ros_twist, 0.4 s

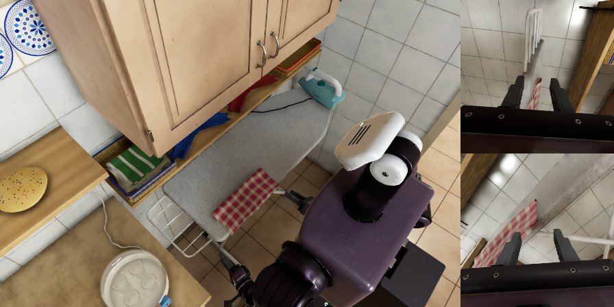R 324 -268 882, 99 3 -11, -5 -76 -64, 50. L 344 141 898, 98 -17 -13, 13 -1 99, 39. Base. Camera 41 399 2140, 40 -42 -81, -74 -68 -2

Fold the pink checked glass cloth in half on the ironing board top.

right_twist: {linear: {x: 0.015, y: 0.001, z: -0.005}, angular: {x: 0.65, y: 0.00, z: -0.08}}
right_gripper: {position: 0.050}
left_twist: {linear: {x: -0.002, y: 0.013, z: -0.002}, angular: {x: 0.01, y: -0.02, z: 0.00}}
left_gripper: {position: 0.043}
cmd_vel: {linear: {x: 0.000, y: 0.000}, angular: {z: 0.000}}
